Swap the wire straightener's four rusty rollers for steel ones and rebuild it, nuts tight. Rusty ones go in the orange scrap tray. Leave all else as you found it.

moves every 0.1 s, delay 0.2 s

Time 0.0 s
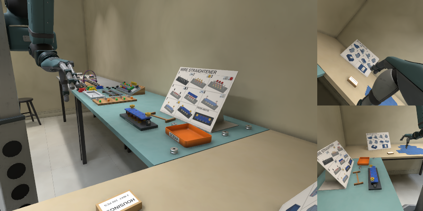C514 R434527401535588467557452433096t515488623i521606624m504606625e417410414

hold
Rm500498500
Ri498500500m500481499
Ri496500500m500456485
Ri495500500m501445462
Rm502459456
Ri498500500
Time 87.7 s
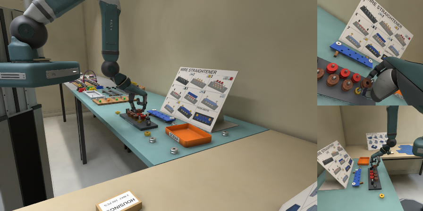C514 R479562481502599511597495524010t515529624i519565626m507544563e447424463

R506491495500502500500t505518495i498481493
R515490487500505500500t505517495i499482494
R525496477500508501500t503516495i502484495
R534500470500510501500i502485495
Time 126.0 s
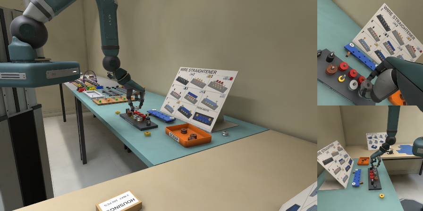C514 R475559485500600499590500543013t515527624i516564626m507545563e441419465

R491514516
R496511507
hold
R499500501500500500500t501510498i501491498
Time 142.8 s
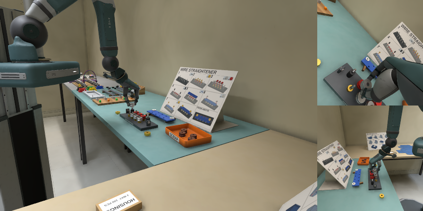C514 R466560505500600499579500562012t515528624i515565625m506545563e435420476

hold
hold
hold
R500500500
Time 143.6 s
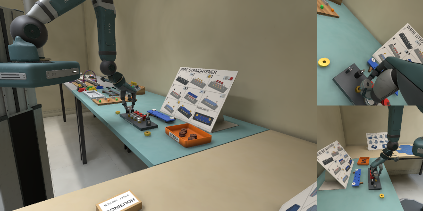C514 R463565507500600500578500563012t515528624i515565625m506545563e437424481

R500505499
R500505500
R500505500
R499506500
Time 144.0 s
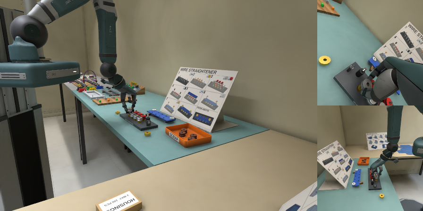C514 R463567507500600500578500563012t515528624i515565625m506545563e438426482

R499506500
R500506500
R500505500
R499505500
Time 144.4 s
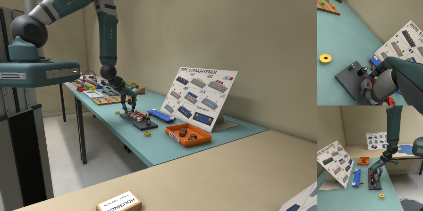C514 R463569507500600500578500563012t515528624i515565625m506545563e439429483

R500505500
hold
R500501500
hold
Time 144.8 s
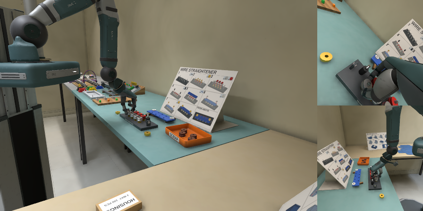C514 R463572507500600500578500563012t514528624i515565625m506545563e441431484

hold
Rt501507498i501494498
Rt500501500i500500501
Rt500498500i500502500
R500499500t500496500i500504500
R500492500t500496500
R500484500
R499479499m500499505
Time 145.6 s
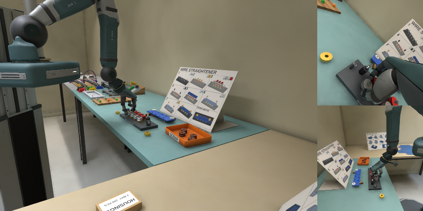C514 R463572507500600500578500563015t514526624i515568625m506545563e441431484

R499480499t501499500m500498507
R500488500m500498508
Rm500500506
Rm500501504
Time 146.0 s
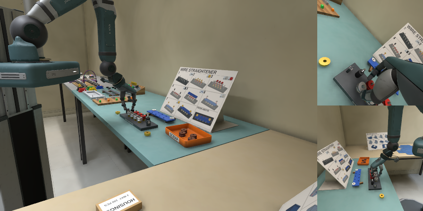C514 R463564507500600500578499563018t514523624i515570625m506543567e437424481

Rm500500502
Rm500500501
Rt500496501i500506501m499500505
Rt500486502i500517502m499504521
Rt500474501i503526501m498524543
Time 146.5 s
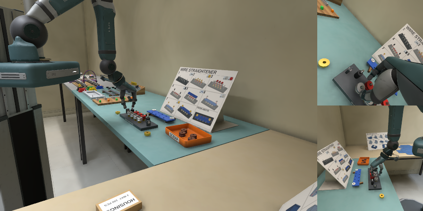C514 R463563507500600500578500563018t515523624i515570625m507543573e436423480

Rt500470498i507527498m500556545
Rt500478496i508519496m501556529
Rt500489497m502536508
Rm501517500
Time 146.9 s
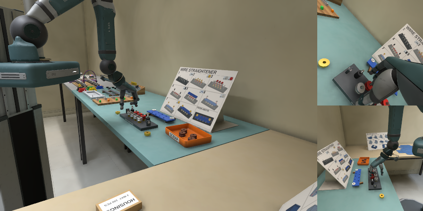C514 R463563507500600500578500563067t515499626i518597627m504565617e436423480

Ri501503499
hold
R500499500t500508502i501498500m500495500
R502493500t500517501i500489500m500488499
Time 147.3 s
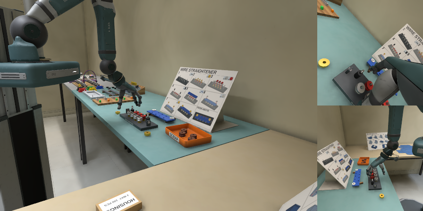C514 R463563507500600500578500563096t515488623i523602625m506605626e436423480

R506487501m500489500
R520489503500502500500t500511500m500488500
R536495505500505500500m500495500
R547500506500506500500i501496500m500495500
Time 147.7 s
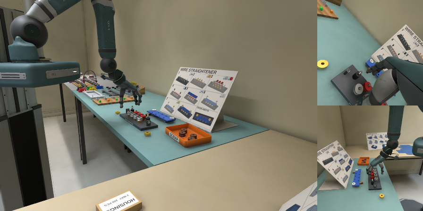C514 R464561507500600500578500563077t515502625i523592626m506596625e434421479

R551500506500506499500t500503500i500499500m501500500
R551500506500505499500t500507500i500497500m500498500
R551500506501505499500t500501500i500499500m500499500
R546507505501504499500t500505500i500496500m500496500
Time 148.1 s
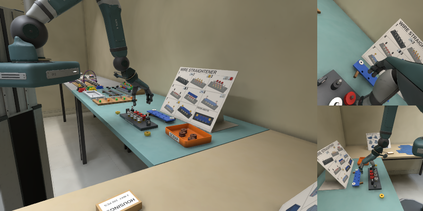C514 R482560510500600500582500557068t515507625i524590625m506589625e439423476

R538516503500503499500t500496500i500498500m500498500
R523520501500502499500
R509519500
R502512500
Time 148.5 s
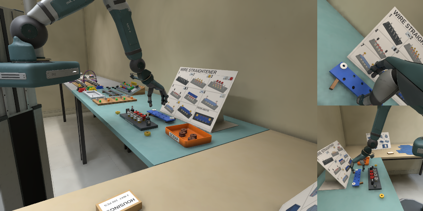C514 R501563512501600500586499552061t515511625i524587625m506587625e446430475

hold
hold
hold
R500506499
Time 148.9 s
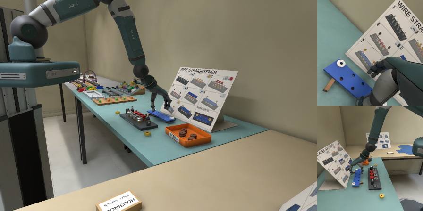C514 R504568512502600500586498551065t515507625i524587625m506587625e449435476

R500512499
R500515500
R500514500
R499513500
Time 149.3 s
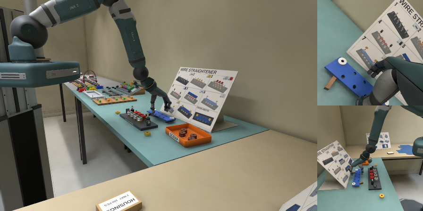C514 R504572512502600500586498551065t515507625i524587625m506587625e450437477

R500510500
R500506500
hold
hold
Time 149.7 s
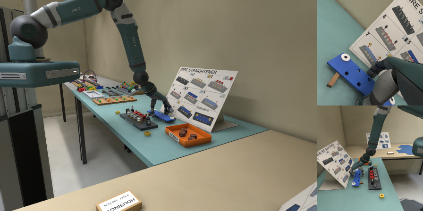C514 R503576512502600500586498551065t515507625i524587625m506587625e453442478

Rt500504500i500495500m500495500
hold
Rt500504500i500495500m500495500
Rt500504500i500495500m500495500
Rt500504500i500495500m500495500
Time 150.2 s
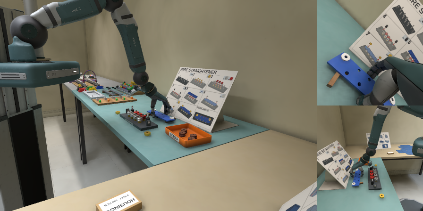C514 R504577512502600500586498551059t515509625i524583625m506583625e453442478

Rt500504500i500495500m500495500
Rt500504500i500495500m500495500
Rt500504500i500495500m500495500
Ri500498500m500498500
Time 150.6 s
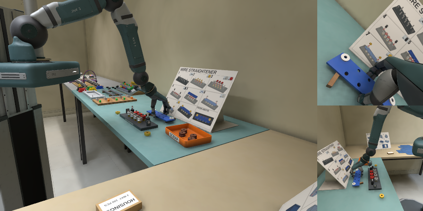C514 R504577512502600500586498551049t515514625i524577625m506577625e453442478

Rt501516498i499494499m500494498
Rt502527494i499489497m500489496
Rt502530493i499487497m500487496
R500499500t502530493i499485497m499485496
R500494500i499484497
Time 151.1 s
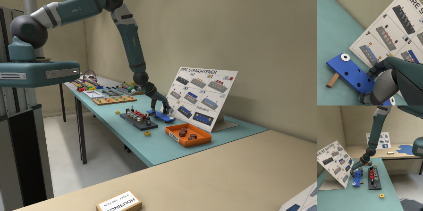C514 R504577512502600500586498551045t515516624i524575625m507575625e453442478

R500489500
R500482500t503530492
R498476499
R493471496
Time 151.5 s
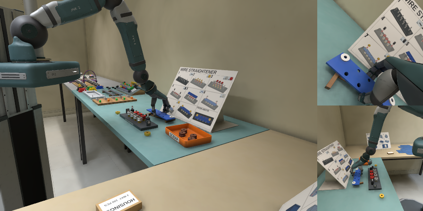C514 R504574512502600500586498551044t515516625i524575625m506575625e452440478

R486470492
R475477485
R464485479
R458493476
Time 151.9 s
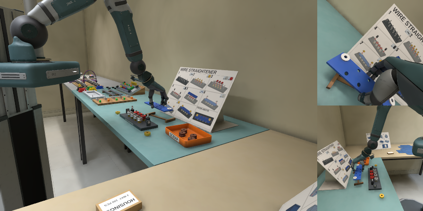C514 R499562510502600501586498551044t515516624i524575625m506575625e447430475

R457498476
R461500479500499500500
R468502483
R480506489
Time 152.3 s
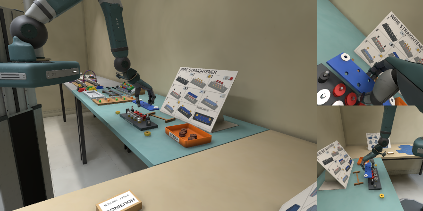C514 R482560500502600501586498551044t515516624i524575625m506575625e441422472

R490510494
R496508498
hold
hold
